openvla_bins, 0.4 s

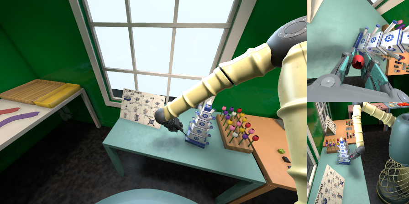R 172 176 729, 54 44 72, 84 -20 -50, 27. Base. Camera 794, 0 -79 -61

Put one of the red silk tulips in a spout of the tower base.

132 131 132 131 126 127 56 128 128 128
